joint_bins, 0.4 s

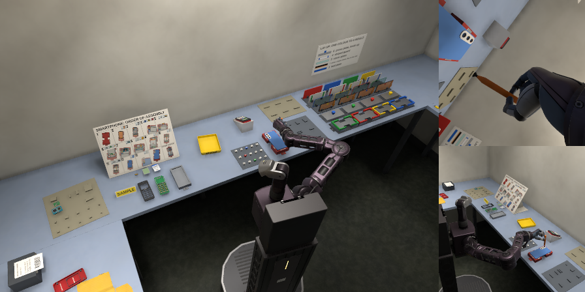R joints 130 62 -125 122 17 -56 10, 578 -267 1004, 76 -64 -12, 65 76 0, 1, tips 15 28 91, 15 46 92, 6 38 52, -9 36 47, -19 35 42. Torso joints 461. Base. Camera -712 508 2276, 67 -20 -72, -28 -96 1

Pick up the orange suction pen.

128 128 128 128 128 128 128 0 128 128 128 128 128 128 128 128 128 128 128 128 128 128 128 128 127 145 126
